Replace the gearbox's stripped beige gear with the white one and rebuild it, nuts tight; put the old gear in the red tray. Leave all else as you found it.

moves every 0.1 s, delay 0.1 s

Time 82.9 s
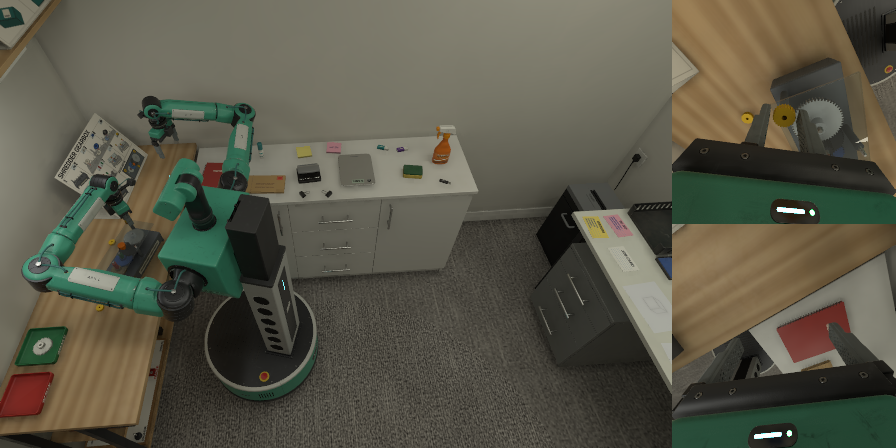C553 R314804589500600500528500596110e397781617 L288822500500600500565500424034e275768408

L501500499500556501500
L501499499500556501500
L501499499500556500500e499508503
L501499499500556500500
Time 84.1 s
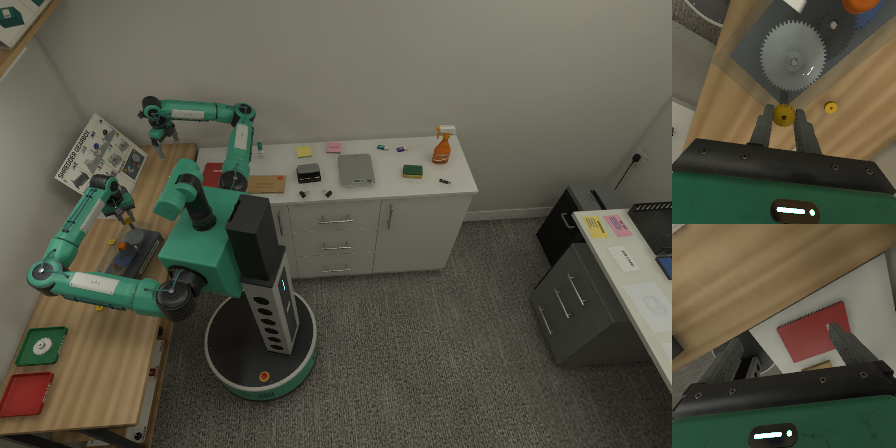C553 R314804589500600500528500596110e397781617 L289822500500600500409500458026e274777409

L501499499500488500500
L501499499500466500500
L501499499500449500500e501493499
L501499499500443500500
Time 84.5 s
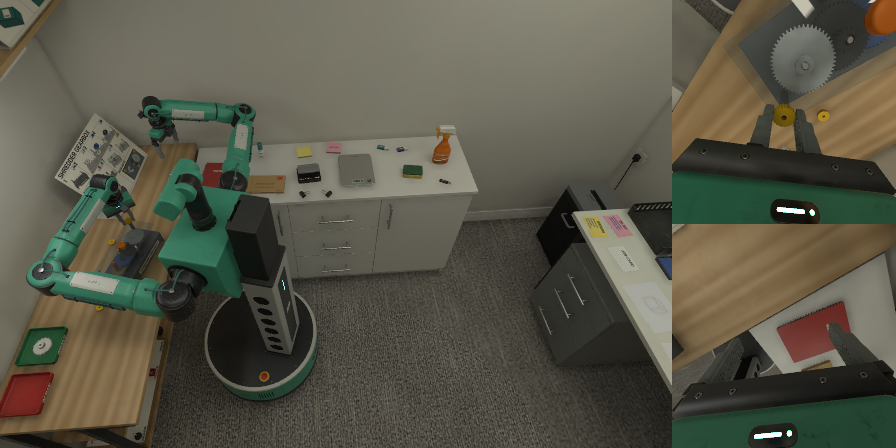C553 R314804589500600500528500596110e397781617 L289822500500600500427500432026e274777409

L501499499500442500500e502490501
L501499499500442500500
L501499499501443500500
L501499499501443500500e502491500
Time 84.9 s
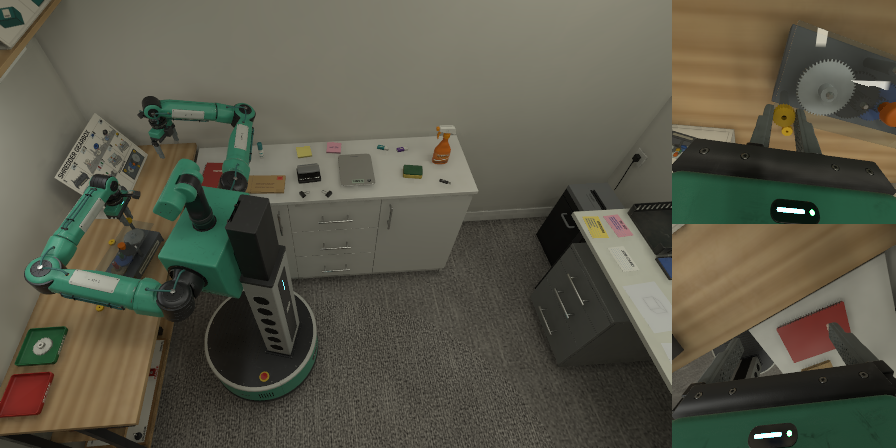C553 R314804589500600500528500596110e397781617 L289822500500600500501500400026e274772408

L501499499501442500500
L501499499501442500500e502490499
L501499499500443500500
L501499499500443500500e503489501
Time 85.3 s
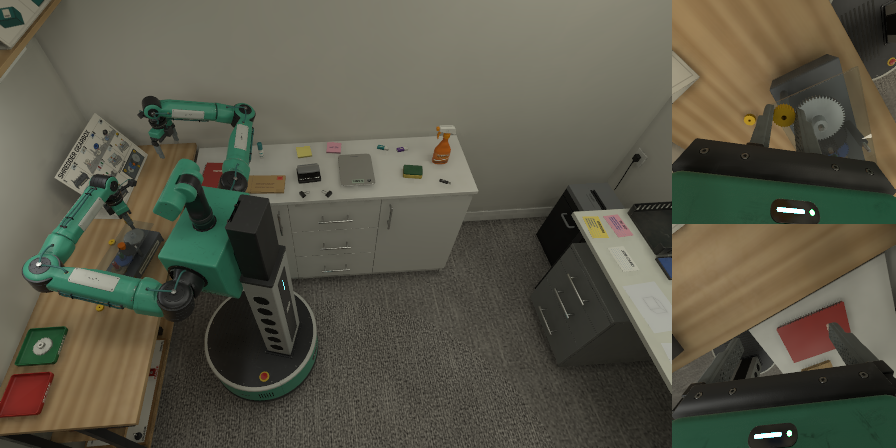C553 R314803589500600500528500596110e397781617 L289822500500600500574500433026e275768408

L501499499501442500500
L501499499501442500500e503489500
L501499499501443500500
L501499499500443500500e504487502
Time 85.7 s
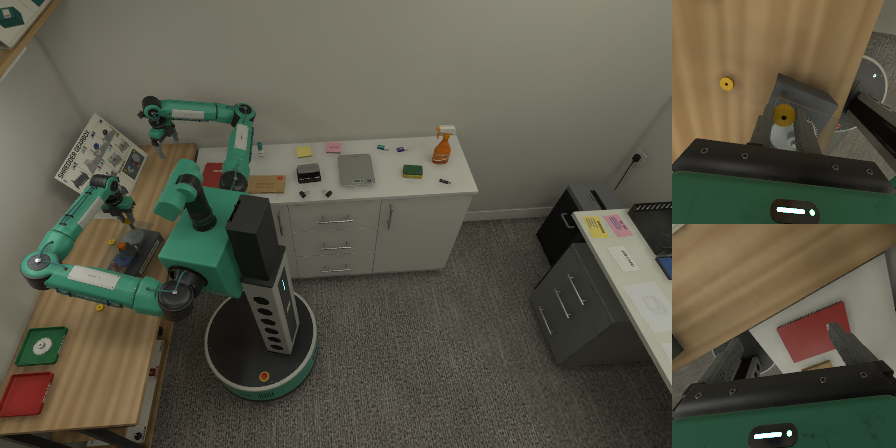C553 R314803589500600500528500596110e397781617 L289822500500600500599500510026e276764408

L501499499500442500500
L501499499501442500500e505486502
L501499499501443500500
L501499499501443500500e507484503
